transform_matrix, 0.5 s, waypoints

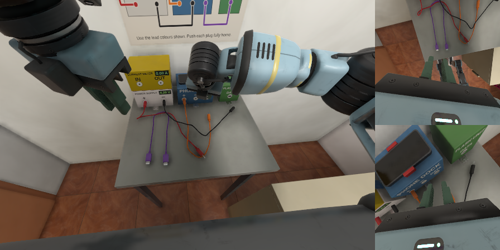R 618 -114 89, 49 -20 -85, -40 -92 -1, 21. L 408 110 251, 16 -6 -99, -41 -91 -1, 21. Base. Head -5 52. Camera 213 -7 425, 61 -5 -79, -9 -100 0
right matrix: 0.776 -0.398 0.489 0.618 -0.343 -0.917 -0.203 -0.114 0.529 -0.010 -0.848 0.089; gripper: 0.021
left matrix: 0.898 -0.409 0.160 0.408 -0.405 -0.912 -0.059 0.110 0.170 -0.012 -0.985 0.251; gripper: 0.021
base: 0.000 0.000 0.000
head: -0.088 0.906

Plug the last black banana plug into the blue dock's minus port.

right matrix: 0.597 -0.734 0.324 0.609 -0.647 -0.679 -0.346 -0.237 0.474 -0.003 -0.881 0.056
left matrix: 0.898 -0.409 0.159 0.408 -0.405 -0.912 -0.058 0.110 0.169 -0.012 -0.985 0.251
